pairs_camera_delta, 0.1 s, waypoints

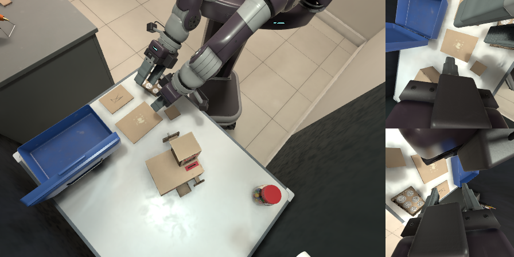R -148 -155 666, -59 70 40, -39 19 -90, 58. L -114 -71 660, -65 39 65, 43 -51 74, 0. Camera 745, 13 -35 -93

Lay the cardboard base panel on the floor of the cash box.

R: position x=-5 y=+14 z=+36 rotation rx=-0.3 ry=+0.3 rz=+0.4 | L: position x=-5 y=+13 z=+36
